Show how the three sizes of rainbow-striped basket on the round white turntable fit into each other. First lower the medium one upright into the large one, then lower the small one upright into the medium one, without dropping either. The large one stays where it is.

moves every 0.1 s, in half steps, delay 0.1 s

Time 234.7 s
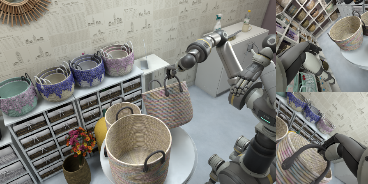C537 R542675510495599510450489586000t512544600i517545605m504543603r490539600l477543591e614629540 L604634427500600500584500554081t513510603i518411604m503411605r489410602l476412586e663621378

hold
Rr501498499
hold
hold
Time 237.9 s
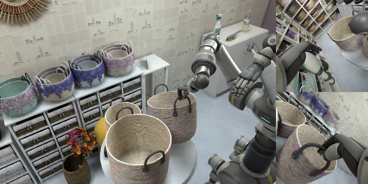C537 R556689474498600500451499587000t512544600i517545605m504543603r490538601l477543591e600628526 L604634427500600500584500554081t513510603i518411604m503411605r489410602l476412586e663621378

R527526442e469510468
R528528445495498497500e472508465
R526530446493498497500r500498499l501499500e469514468
R524530449492496498500e471514468
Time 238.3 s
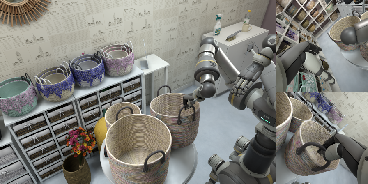C537 R562695462500600497449503586000t512544600i517545605m504543603r490539602l477543591e593630518 L604634427500600500584500554081t513510603i518411604m503411605r489410602l476412586e663622378

R523528456e478508467
R522526462496498498500e478510467
R518526466495498497500e475518477
R513522473e481514480
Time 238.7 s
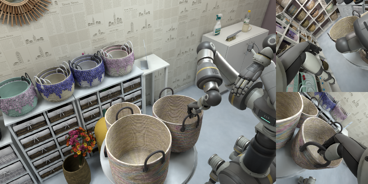C537 R567701452501600493447507585000t512544600i517545605m504543603r490539602l477543592e588632511 L604634427500600500584500554081t513510603i518411604m503411605r489410602l476412586e663621378

R512518479496498498500
R510514483
R509512486l502498499e490508489
R506510487t504516490i499484492m500496498l502499499e487512490
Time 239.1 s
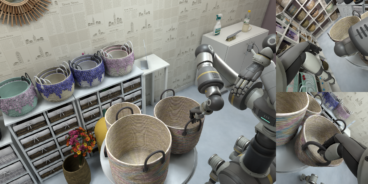C537 R569705448502600491446509584000t512544600i517545605m504543603r490539602l476544592e585634506 L604634427500600500584500554081t513510603i518411604m503411605r489410602l476412586e663621378

R503508493498500499500t501506497i500494498m500499499r500499500l501499500
R501502498t500499500i500501500m500501500r500501500l500500501
Rl500501500
Rt500499500i499500499m500501500r500501500l500501500
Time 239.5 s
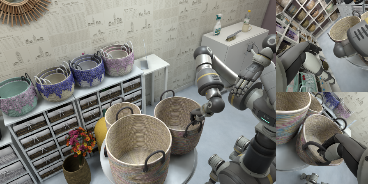C537 R570706446503600491446509584000t513543600i518548606m503544603r490540602l476545592e583636505 L604634427500600500584500554081t513510603i518411604m503411605r489410602l476412586e663622378

Ri499499499m500502500r500501500l500502500
Rt499497500i500501499m500504500r500503500l501503500
Rt499488502i500505500m500508501r500510500l501507500
Rt499478504i500508500m500512502r500513501l500510500
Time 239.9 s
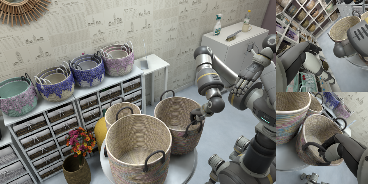C537 R570706446503600491446509584000t512542600i518549605m503546603r490542602l476547592e583636505 L604634427500600500584500554081t513510603i518411604m503411605r489410602l476412586e663622378

Rt500478504i500510500m500512502r500514500l500512500
Rt501487502i500507500
Rr500507500l501506499
hold
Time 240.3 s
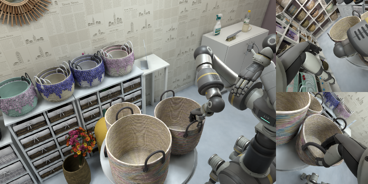C537 R570706446503600490446509584027t512520604i518559605m503559605r490557602l476560592e583635505 L604634427500600500584500554081t513510603i518411604m503411605r489410602l476412586e663622378

Rt500499501
R500498500t500498501i500502500m500502500r500502500l500502500
R499484502r500502500
R497464505l500502500
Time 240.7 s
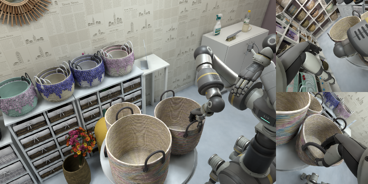C537 R570705446503600491446509584030t512518605i518561605m503561605r490561602l477563591e583635505 L604634427500600500584500554081t513510603i518411604m503411605r489410602l476412586e663622378

R497448507t500497500i500502500m500502500r500503500l500503500
R495440511t500499500i500501500m500501500r500501500l500501500
R487448527t500497500i500502500m500503500r500503500l500503500
R479464545i500502500m500502500r500502500e505512555
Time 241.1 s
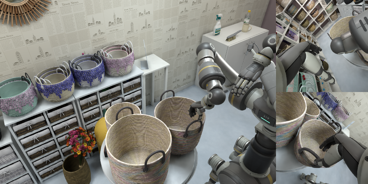C537 R569694448503599490446509584034t512516605i518563605m503563605r490563602l477565592e587633509 L604634427500600500584500554081t513510603i518411604m503411605r489410602l476412586e663622378

R472484560498500499500
R471496566
R472500569499500502500e517518568
R469502570499498502500e530508567
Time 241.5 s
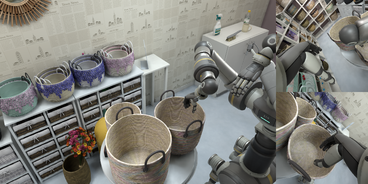C537 R563691461503599489446511584037t512514605i518565605m503565605r490565602l477567592e588637522 L604634427500600500584500554081t513510603i518411604m503411605r489410602l476412586e663622378

R468500573497498501500e537504562
R469500576e538506560
R469502576498500499500e540510556
R466502577e534520556
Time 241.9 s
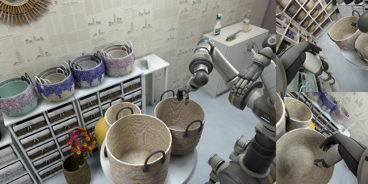C537 R556691477503599488445512583038t512514605i518565605m503565605r490565602l477567591e595639536 L604634427500600500584500554081t513510603i518411604m503411605r489410602l476412586e664621378

R464500580497500501500e534524556
R465498583e529532556
R466500586e529532551
R462502586499498502500e531530543
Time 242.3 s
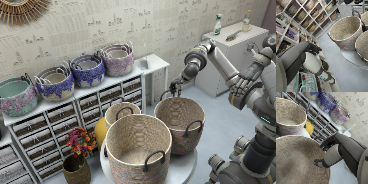C537 R549691495503599485445514583038t512514605i518565605m503565605r490565602l477567591e602644548 L604634427500600500584500554081t513510603i518411604m503411605r489410602l476412586e663621378

R461502583497498501500e527534541
R466502577e518540537
R477508558
R486516535500500500500
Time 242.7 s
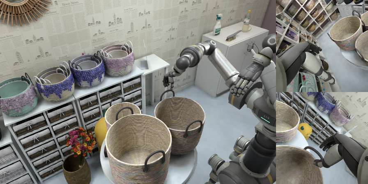C537 R541692512502599484444515582038t512514605i518565605m503565605r490565602l477567591e607652557 L604634427500600500584500554081t513510603i518411604m503411605r489410602l476412586e663621378

R491512514
hold
hold
hold
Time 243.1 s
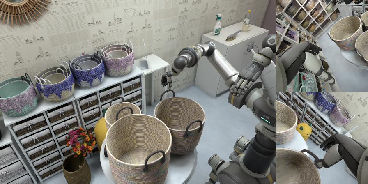C537 R539694515503599484444515582038t512514605i518565605m503565605r490565602l477567591e608655559 L604634427500600500584500554081t513510603i518411604m503411605r489410602l476412586e663621378

R508518497500502500500t500501500i500499500m500499500r500499500l500499500
R513536495500504500500t500502500m500498500r500498500l500497500
R509554495500504500500t500505499m500499500
R503564499t501512498i500495499m500497499r500496500l500496500
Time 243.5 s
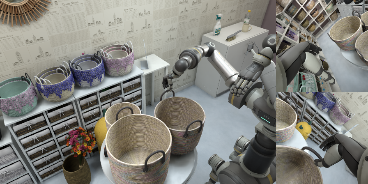C537 R541699514502599484446515583035t512516605i518564605m503563605r490564602l476565591e608657560 L604634427500600500584500554081t513510603i518411604m503411605r489410602l476412586e663621378

R500570500t500502500i500497500m500497500r500497500
R500568500t500501500i500499500m500499500r500496500l500497500
R500558500t501511497i500493499m500496499l500498500
R500544500t500500501i500498500m500498500
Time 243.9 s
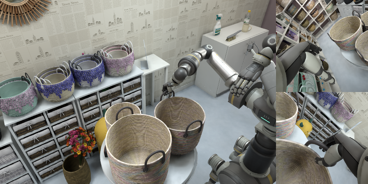C537 R541713514502599484446515583027t513521604i518561605m503561605r490560602l476561591e606661561 L604634427500600500584500554081t513510603i518411604m503411605r489410602l476412586e663621378

R500524500t500504500i500498500
R502508501t501513495i500493498m500495499r500496500l501495500
Rt500495501i500500501m500499501r500499500l501499500
Rt499490502i500502501m500500501r500501500
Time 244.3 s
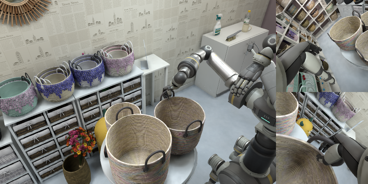C537 R541718514502599484446515583011t514531602i518554604m503556604r490557602l477558592e606663562 L604634427500600500584500554081t513510603i518411604m503411605r489410602l476412586e663621378

Rt499486503m500502501r500502500l500502500
Rt500496501
Rt500506500i500496500m500496500r500495500l500497500
Ri500495500m500494500l500495500
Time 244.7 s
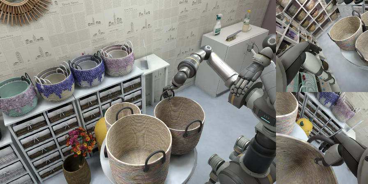C537 R541718514502599484446515583026t513519605i518557605m503558606r490558602l477560592e606663562 L604634427500600500584500554081t513510603i518411604m503411605r489410602l476412586e663621378

Rt500507500i500495500m500494500r500494500
Rt500500499i500495500m500494500r500494500l500495500
Rt500498500i500495500m500494500r500494500l500495500
Ri500495500m500494500r500494500l500495500
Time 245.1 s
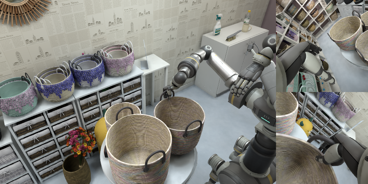C537 R541718514502599484446515583012t513525605i518551605m503550606r490550602l477553592e606663562 L604634427500600500584500554081t513510603i518411604m503411605r489410602l476412586e663621378

Rt500499500i500498500m500494500r500494500l500495500
Rt500502499m500499499r500494500l500495500
Rt501516495i499492497m500497497l500494500
Rt503528489i499485494m501493496
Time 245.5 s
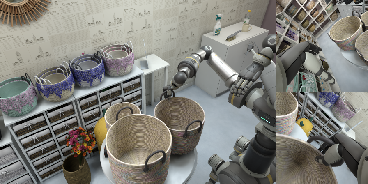C537 R541718514502599484446514583010t513525604i518549606m503546606r490543603l477547592e606663562 L604634427500600500584500554081t513510603i518411604m503411605r489410602l476412586e663621378

Rt504531484i499481491m501490495
Rt503526486i499480490m501490494r501496498
Rt503527486i499479490m501488494r501493496l500499500
hold
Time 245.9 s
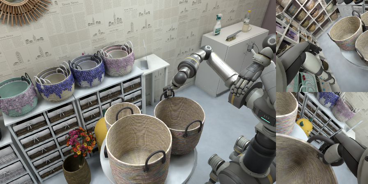C537 R541718514502599484446514583001t513532603i517547605m504545605r490542602l477543592e606663562 L604634427500600500584500554081t513510603i518411604m503411605r489410602l476412586e663621378

R501492503r501495498
R503480504t503528485i499481490r501497498
R506466505
R510458507m497487493
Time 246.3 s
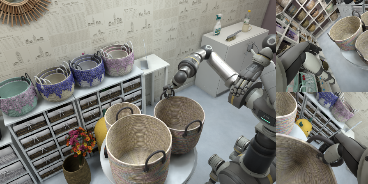C537 R542716515502599485446513583002t514532603i518546605m508546605r490541602l476543592e606662561 L604634427500600500584500554081t513510603i518411604m503411605r489410602l476412586e663621378

R510450507495502497500
R509448509491504496500
R509446509491506496500t502526486i498479489m503490495
R511440510493506497500
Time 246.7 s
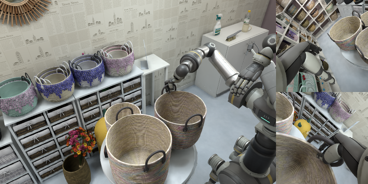C537 R544706517502599483448515584001t514533603i518547606m501544605r490541601l476543592e610658562 L604634427500600500584500554081t513510603i518411604m503411605r489410602l476412586e663621378

R512442508493506497500
R510452507493506497500
R506468505493504497500m501489494r500498499
R504484502
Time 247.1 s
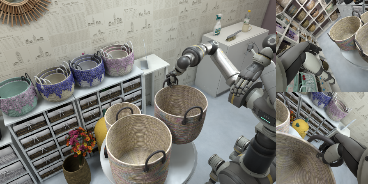C537 R546695519503598481452518586001t515532603i518547605m504545605r490540601l476543592e613654562 L604634427500600500584500554081t513510603i518411604m503411605r489410602l476412586e663621378

hold
Rt500527486m497487492
hold
R504490502494502499500
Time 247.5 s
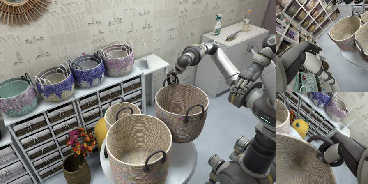C537 R546694519503598481452518586001t514532603i518547605m505546605r490540601l476543592e614654562 L604634427500600500584500554081t513510603i518411604m503411605r489410602l476412586e663621378

R510474502493504501500e517482497
R522450504495508502500e536454488
R536428504494510504500e545450488
R543412503493512506500e546460491
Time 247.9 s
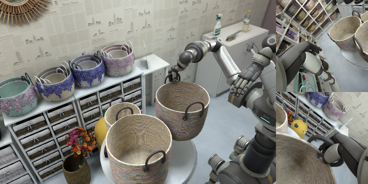C537 R549687519501598480456518588001t514533603i518547605m504545605r490540601l476543592e618649561 L604634427500600500584500554081t513510603i518411604m503411605r489410602l476412586e663621378

R545404503493514506500e543466489
R547402500493518506500e543466485
R547402494489524506500e542464482
R546404486485528508500e540462477
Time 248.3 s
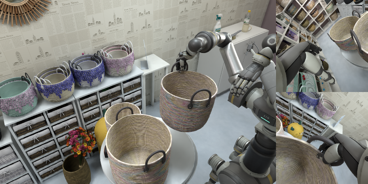C537 R559667519493597479466518592001t514532603i518547605m504545605r490541601l476543592e628640558 L604634427500600500584500554081t513510603i518411604m503411605r489410602l476412586e663621378

R541406479482530509500t501526487e531462472
R523418465485528508500e508462464
R496432443486524507500e486454449
R471448426486520507500e467452438
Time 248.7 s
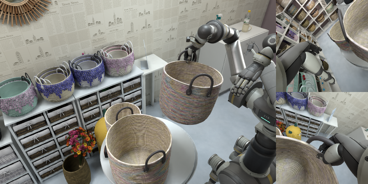C537 R565649513481595474484524596001t513532603i518547605m504545605r489542601l476543592e634631551 L604634427500600500584500554081t513510603i518411604m503411605r489410602l476412586e663621378

R452462420486516507500e448462436
R440474421488512507500e430478443
R430482423490508506500e429484440
R427486426490504506500e431490441
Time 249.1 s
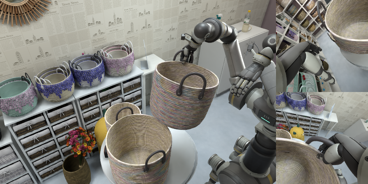C537 R554641496474592471494528596001t513532603i518546605m504546605r489543602l476543592e624622537 L604634427500600500584500554081t513510603i518411604m503411605r489410602l476412586e663621378

R425488429489502508500e431498441
R422490435489500508500e430506443
R418492444489500508500e432510442
R417496450490500506500e436516443
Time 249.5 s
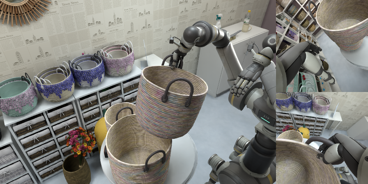C537 R537640480471590468494531595001t512532603i518546605m504546605r489543602l476543592e609621522 L604634427500600500584500554081t513510603i518411604m503411605r489410602l476412586e663622378

R424500455492500507500e435524450
R437510464e445528463
R456520477m501487493r502494497e463522480
R476518489e480514495
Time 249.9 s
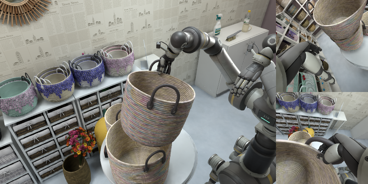C537 R522641471468589467493532594001t512532603i518546605m503546605r489543602l476543592e595625510 L604634427500600500584500554081t513510603i518411604m503411605r489410602l476412586e663621378

R495506497
R502498501492500503500i498479489m504489495r500495498
hold
Rt503526487m502488494
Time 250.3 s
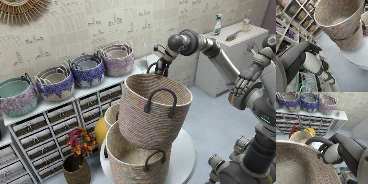C537 R520643470467588466493533594001t512532603i518546605m504546605r490544602l476543592e593627509 L604634427500600500584500554081t513510603i518411604m503411605r489410602l476412586e663621378

R496500503493502501500m499486492r501493497
R493500510489506499500
R488504516486508498500
R485506517483510494500t505527486i499482490m503488493r502491496l501498499
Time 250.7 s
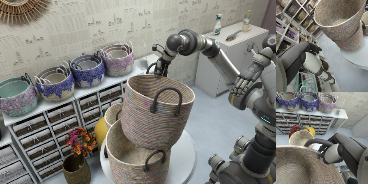C537 R518644472467588465496536593001t510531603i517545605m501546605r489545602l476543592e592628509 L604634427500600500584500554081t513510603i518411604m503411605r489410602l476412586e663622378

R484516515484510492500
R485526508486508491500
R489532504488506492500
R492532498490504493500
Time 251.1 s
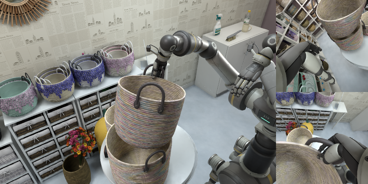C537 R515649474470587461504542591001t511532603i518546605m501545605r489544602l477541591e589630510 L604634427500600500584500554081t513510603i518411604m503411605r489410602l476412586e663622378

R496524498492502494500
R498510499t504525487i499479489r502494497
hold
hold
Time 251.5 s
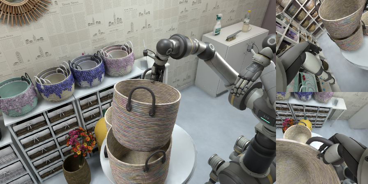C537 R514654474473588460507544590001t512532603i517546605m501545605r490543602l477541591e587633510 L604634427500600500584500554081t513510603i518411604m503411605r489410602l476412586e663621378

hold
Rm503488493r500495498
R497502496496500503500
R494514489501498503500
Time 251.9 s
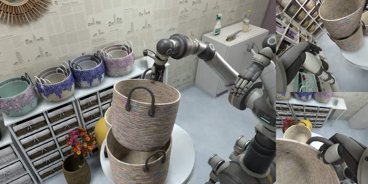C537 R514654474473588460507544590001t512532603i517546605m504546605r490543602l477541591e587633510 L604634427500600500584500554081t513510603i518411604m503411605r489410602l476412586e663621378

R490528480505498503500
R486538473507498503500
R481544474508498502500m498486493r501494497
R481548475506500501500
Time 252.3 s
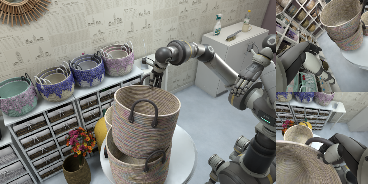C537 R511661469473590466505536593001t512532603i517546605m506546605r489543602l477541591e585634506 L604634427500600500584500554081t513510603i518411604m503411605r489410602l476412586e663622378

R482550478505502498500e471526477
R483550481505500498500e467534480
R482550483504500497500e468536483 Le502498501
R483548485504498495500e470536484
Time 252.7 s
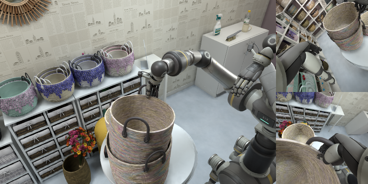C537 R507673465475593474507528596001t512532603i516546605m503545605r489542602l477541591e580639500 L604634427500600500584500554081t513510603i518411604m503411605r489410602l476412586e663623378

R491538491502498496500e475534484 Le509492500
R493546492503498495500e472540485
R486538491503498495500e479534483 Le507492499
R494538495501498494500e475538484
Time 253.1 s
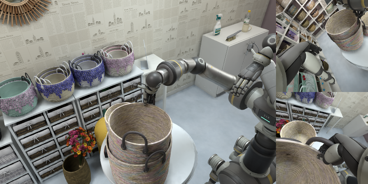C537 R504682462480596479507522597001t512531603i516545605m503545605r489542602l477541591e574646496 L604633427500600500584500554081t513510603i518411604m503410605r489410602l476412586e664620378

R486538491501498494500e476540486 Le494512499
R485520491500498496500e482528491
R500508500e486524493
Re496508498 Le503498504
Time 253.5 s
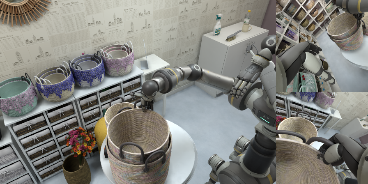C537 R502690461486598484507517598001t512532603i516546605m503545605r489542602l477541591e569655492 L603634427500600500584499554081t513510603i518411604m503410605r489410602l476412586e663622378

hold
R498506499496500500500
hold
hold
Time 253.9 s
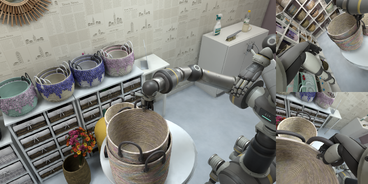C537 R502691461486598484507518598001t512531603i516546605m503545605r489541601l477541591e569656492 L603634427500600500584500554081t513510603i518411604m503410605r489410602l476412586e663621377

R505490503496500500500e496506500
R504498502498500499500e491516496
R499508497499498497500i500479488m501488493r501497499e490516498
R498510499499498497500e493510501
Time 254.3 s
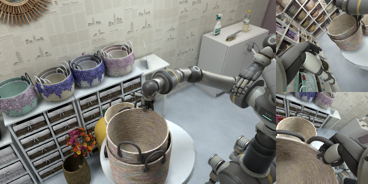C537 R502690461487598485507516598001t512531603i516546605m503545605r489541601l477541591e569658491 L604634427500600500584500554081t513510603i518411604m503410605r489410602l476412586e664620378

R502506501498498499500
R504504502497498501500
R502504501
R498508499m502490494
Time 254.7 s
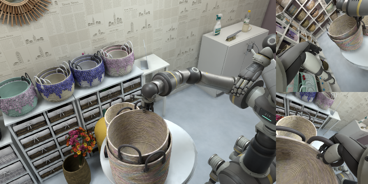C537 R503693461489598486506514599001t512531603i517546605m502544605r490541601l477541591e568660491 L604634427500600500584500554081t513510603i518411604m503410605r489410602l476412586e663621378

R498510499496500500500
R500508500
R502506501
R502506501e497496501
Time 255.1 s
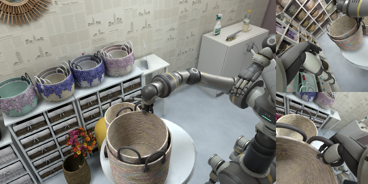C537 R502695461489599486506514599001t513531603i517546605m501544605r490541601l477541591e568661492 L604634427500600500584500554081t513510603i518411604m503410605r489410602l476412586e663621378

R500510500e497494501
R500512500e496498503
R500514500e493504506
R498518499498500499500e493506506
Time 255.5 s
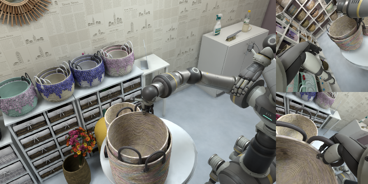C537 R503696461489598486506514599001t513531603i517546605m501543604r490541601l477541591e568660492 L604634427500600500584500554081t513510603i518411604m503410605r489410602l476412586e664620378

R497522501
R498498499496500500500
Rt504530483i499483492m503493497
hold
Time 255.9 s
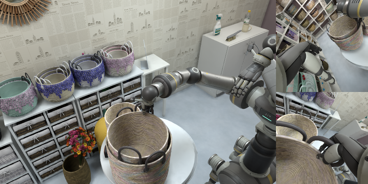C537 R502696461489598487506514599001t513531603i517545604m501543604r490540601l477541591e568660492 L604634427500600500584500554081t513510603i518411604m503410605r489410602l476412586e663621377

L502498501
Ri498481491m500490495
hold
R500496500
